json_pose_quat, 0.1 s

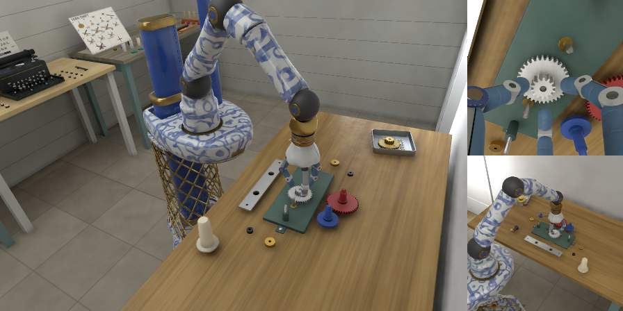R 549 20 895, 1 0 -100, 93 37 1, 41, tips 0 -29 146, 25 14 147, -25 14 147. Base. Camera 1027 -524 1504, -68 46 -57, 60 79 -8
{"arm": {"position": [0.549, 0.020, 0.895], "rotation": [0.004, 0.560, 0.828, 0.003], "gripper": 0.041, "thumb": [0.000, -0.029, 0.146], "index": [0.025, 0.014, 0.147], "middle": [-0.025, 0.014, 0.147]}, "base": [0.000, 0.000, 0.000]}

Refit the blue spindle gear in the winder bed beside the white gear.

{"arm": {"position": [0.581, 0.015, 0.912], "rotation": [-0.002, 0.561, 0.828, 0.000], "gripper": 0.036, "thumb": [0.000, -0.025, 0.146], "index": [0.022, 0.013, 0.147], "middle": [-0.022, 0.013, 0.147]}}
